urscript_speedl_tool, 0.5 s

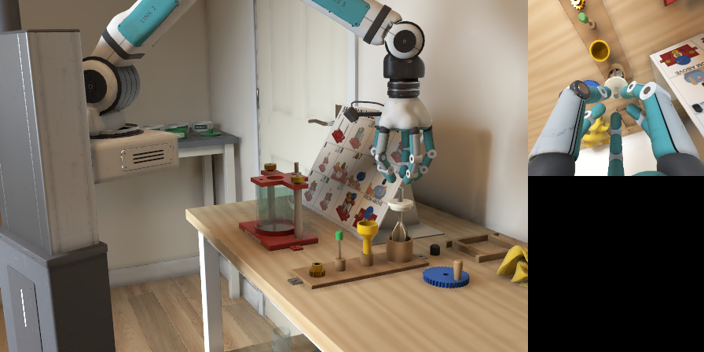R 260 253 1126, 0 100 0, 85 0 53, 33, tips 0 -25 146, 24 -8 147, 14 20 146, -14 20 146, -24 -8 147. Base. Camera 1285, -1 22 98, 100 3 0

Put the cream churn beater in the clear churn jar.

speedl(in_tool([0.001, -0.001, 0.053, 0.00, 0.00, 0.00]), a=5)
rq_move(204)
set_thumb([0.000, 0.003, 0.001])
set_index([-0.005, 0.002, 0.000])
set_middle([-0.002, -0.002, 0.000])
set_ring([0.002, -0.002, 0.000])
set_little([0.005, 0.002, 0.000])
set_base([0.000, 0.000, 0.000])
